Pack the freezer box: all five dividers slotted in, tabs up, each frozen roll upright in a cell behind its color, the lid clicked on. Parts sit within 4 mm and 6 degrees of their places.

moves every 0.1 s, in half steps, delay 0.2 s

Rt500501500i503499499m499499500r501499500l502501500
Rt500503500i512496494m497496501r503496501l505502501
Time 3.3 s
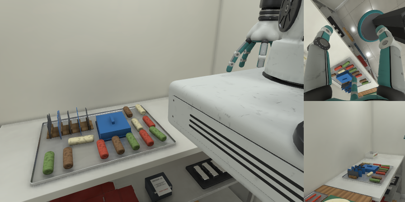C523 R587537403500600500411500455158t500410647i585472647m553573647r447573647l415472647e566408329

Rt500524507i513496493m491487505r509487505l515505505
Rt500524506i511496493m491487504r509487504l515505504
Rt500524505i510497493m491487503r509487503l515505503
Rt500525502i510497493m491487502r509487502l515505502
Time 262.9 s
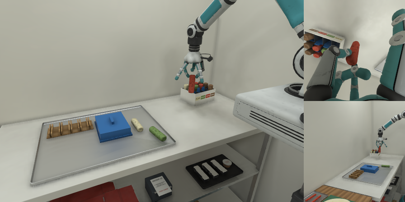C523 R559573517503599510400503501095t500475646i611464630m569595629r486520647l520506593e597456434

R569494566508442501500
R569494568508442501500
R569494568508442501500
R569494568508444501500
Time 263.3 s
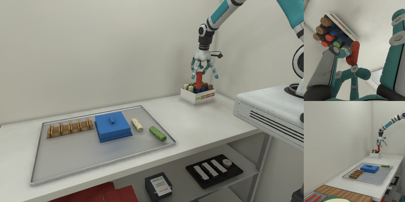C523 R572572530499599515407505463095t500475646i611464630m569595629r486520647l520506593e604458439

R564496564506454502500
R557498555504468501500
R541502540504482501500
R523500523502492501500
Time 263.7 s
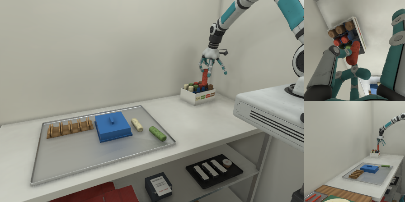C523 R588572547490598518431506428095t500475646i611464630m569595629r486520647l520506593e611462446

R510498508
hold
R501498498
hold
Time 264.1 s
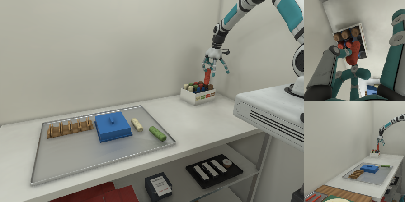C523 R592572552488598518436506424095t500475646i611464630m569595629r486520647l520506593e614466450

hold
R501504498500502500500
R500514500
R500528500497502501500
R502540501497502501500
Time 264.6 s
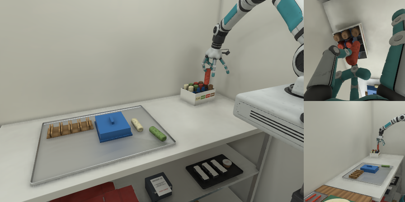C523 R592573552489598518435507424095t500475646i611464630m569595629r486520647l520506593e614466450

R502550501
R500554500500502500500
R501556498
R501556498
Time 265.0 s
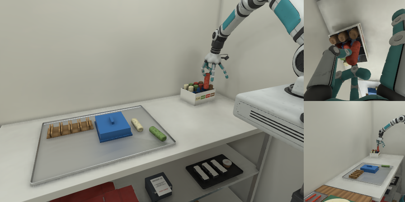C523 R592582553489598517434505425095t500475646i611464630m569595629r486520647l520506593e613470454

R501548496
R501536496
R503520499
R503510499
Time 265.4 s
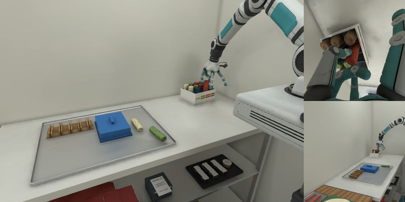C523 R592593553489598516434505425095t500475646i611464630m569595629r486520647l520506593e613476458

R501502498
hold
hold
hold
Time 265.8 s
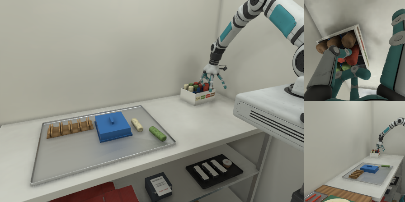C523 R592598553489598517434505425095t500475646i611464630m569595629r486520647l520506593e612478460

Rt500489500r496505499
Rt500489499
Rt500490498
Rt500497500r496506501
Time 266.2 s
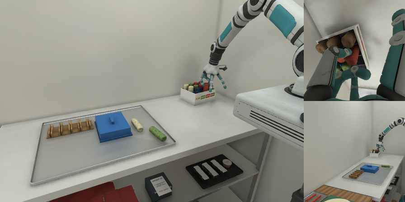C523 R592598553489598517434505425097t500473646i611464630m569595629r486520646l520506593e612478459

Rt500502501r498503501
hold
Rt500503501
hold
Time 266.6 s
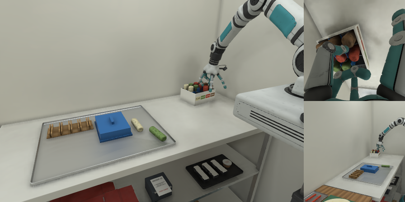C523 R592598553489598517434505425108t500464646i611464630m569595629r481526646l520506593e612478459

hold
hold
hold
hold
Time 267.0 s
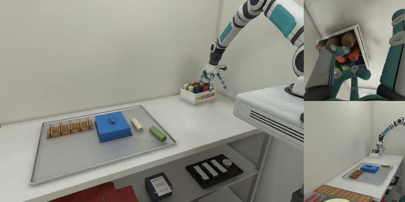C523 R592598553489598517434505425106t500467647i611464630m569595629r481527646l520506593e612478459

hold
R501492498
R503484499
R504478500498508499500
R508476501497516497500
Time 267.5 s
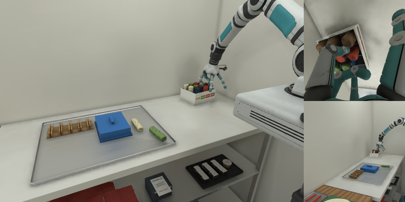C523 R592597553489598517434505425106t500467647i611464630m569595629r481527646l520506593e612477459

R511480504493530495500
R514486507491542497500
R517492511489548496500
R520494509487550495500
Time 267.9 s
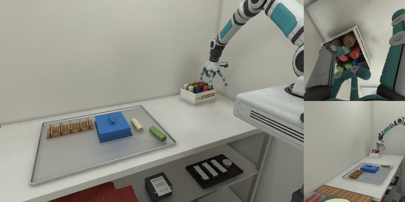C523 R594593553493599515424504435106t500467647i611464630m569595629r481527646l520506593e612476459

R520496509486552497500
R519496511487550500500
R518504509489540500500
R515514506491530501500
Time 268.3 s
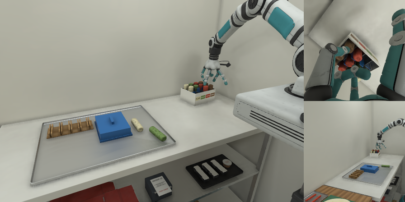C523 R598592555500600507405502467106t500467647i611464630m569595629r481527646l520506593e612482462

R508524503496516500500
R503528499500506500500
R501528498
R501526498
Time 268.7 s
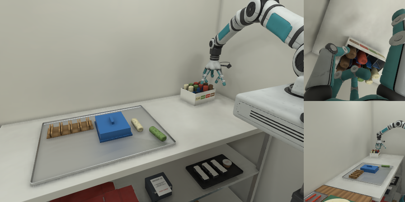C523 R601595557500600500400500490106t500467647i611464630m569595629r481527646l520506593e613488466

R501518498
R501510498
hold
hold
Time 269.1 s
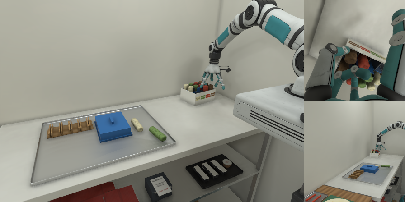C523 R601601557500600500400500491106t500467647i611464630m569595629r481527646l520506593e613491467

R501498498
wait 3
R501490498
R501478498
R500466496
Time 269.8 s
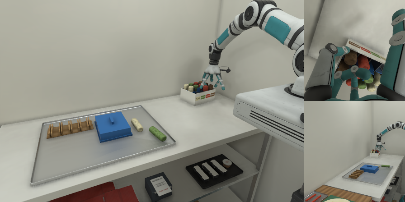C523 R601602557500600500400500491106t500467647i611464630m569595629r481527646l520506593e613492467

R495458492
R477460481497494501500
R457472467497490501500
R431488449497486501500
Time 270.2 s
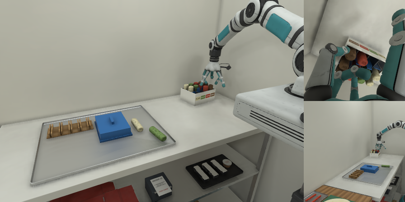C523 R600595557500600501400500491106t500467647i611464630m569595629r481527646l520506593e613488465

R413498436497480503500
R404504431497478503500
R401506427497478503500
R401506427494478504500
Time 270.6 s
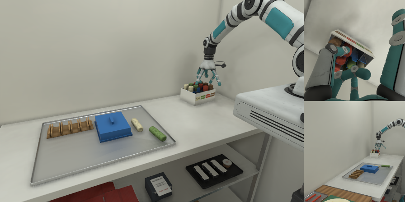C523 R585592547499600498402499480106t500467647i611464630m569595629r481527646l520506593e607480460

R401506427494478504500
R400506429495478502500
R400506429495478502500
R401506427495478502500
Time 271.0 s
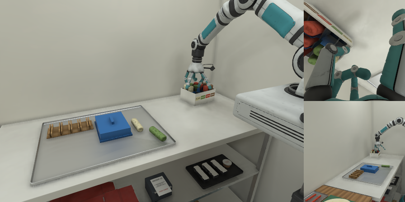C523 R563594531497600495407496464106t500467647i611464630m569595629r481527646l520506593e597476454

R401506427495478502500
R400506429495478502500
R402506430495478502500
R400506429495478502500
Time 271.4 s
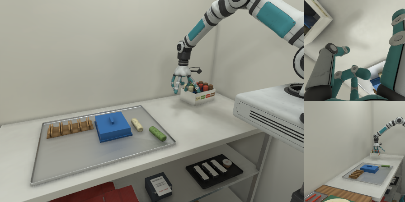C523 R540596515498600491415493448106t500467647i611464630m569595629r481527646l520506593e586476448

R400506429495478502500
R400506429495476502500
R400506429495478502500
R400506429495478502500
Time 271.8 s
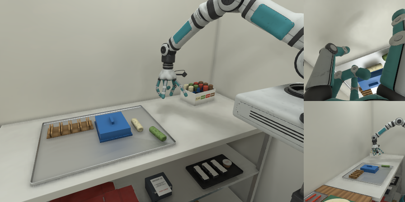C523 R517598500499599487425491435106t500467647i611464630m569595629r481527646l520506593e574480443

R403508433496478500500
R414520439496482500500
R428534448497488501500
R446548461497494501500
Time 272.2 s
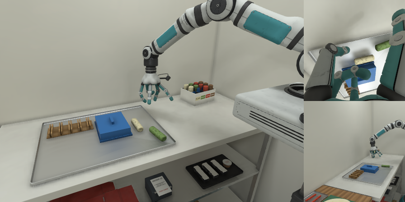C523 R494599484501599483437488423106t500467647i611464630m569595629r481527646l520506593e562488437

R464554472
R479544482499500502500
R488528487
R496512494501500503500
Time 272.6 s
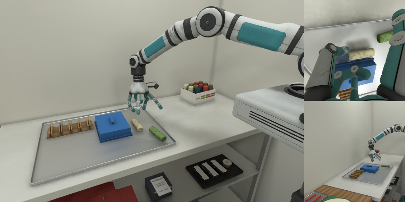C523 R481610475503598481442487420106t500467647i611464630m569595629r481527646l520506593e554502435

hold
R503496499
hold
Rt500510500r495507500
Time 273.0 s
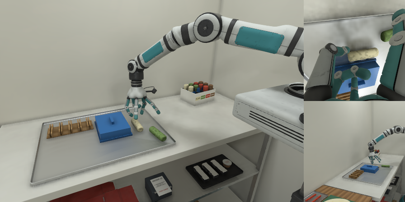C523 R479614474502598482442486419106t500467647i611464630m569595629r481527646l520506593e553505434

Rt500509502
Rt500509502r494507500
Rt500511499r495507500
hold
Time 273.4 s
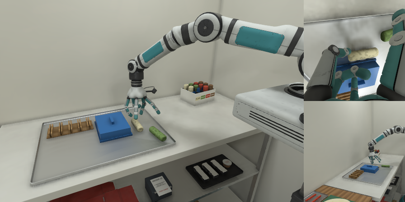C523 R479614474502598482442486419105t500474647i611464630m569595629r478531646l520506593e553505434

hold
hold
Rt500501500
hold
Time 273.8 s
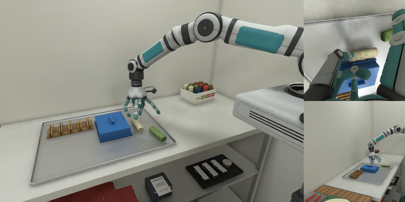C523 R479614474502598482442486419103t500484647i611464630m569595629r473537647l520506593e553505434

hold
R503502499
R503510499
R503520499
R501526498
R501530498
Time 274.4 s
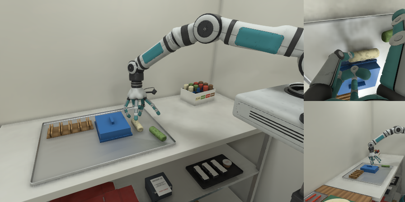C523 R479615474502598482442486420103t500486647i611464630m569595629r473538647l520506593e553506434

R501528498
R503522499
R503514497
Rr499500500
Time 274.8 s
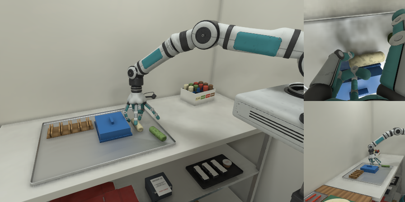C523 R478623474502598482442486420103t500486647i611464630m569595629r473538646l520506593e552511435

R503498499500498500500
hold
R503498499
Rt500505500r503497501
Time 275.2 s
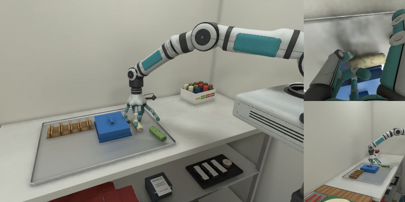C523 R478624473502598482443486419103t500486647i611464630m569595629r472538646l520506593e551512435

hold
Rt500505499r503497500
Rt500505499r503496500
Rr503496499
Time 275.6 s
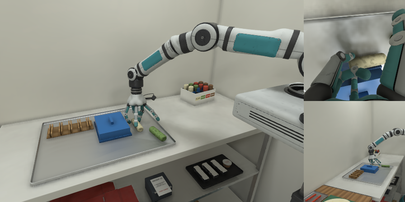C523 R478624473502598482443486419098t500490647i611464630m569595629r474535647l520506593e551513435

Rt500503499r503496500
Rt500504498r503495499
hold
Rr503494498
